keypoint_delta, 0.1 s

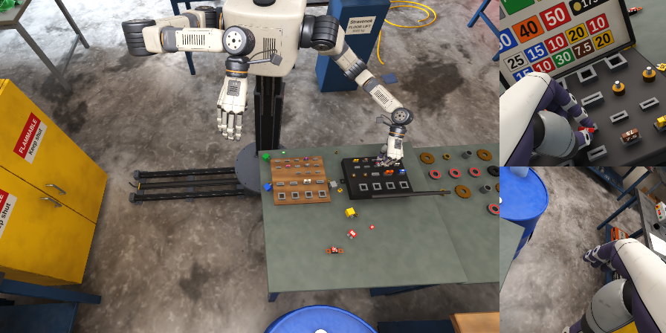R -53 639 528, 0 100 0, -22 0 -98, 96, tips 15 -12 123, 21 106 124, 4 106 125, -13 107 122, -28 104 102. L 535 1071 626, -31 94 -13, -4 13 99, 0, tips 10 -38 124, 18 -50 124, 7 -45 63, -10 -43 55, -22 -42 50. Base. Camera 2019, -3 86 50, 100 4 0

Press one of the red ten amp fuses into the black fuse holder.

R502501498500499501500499501 L501504499501500501501500501t511484495i501510497r500500500l500500500 B500500500
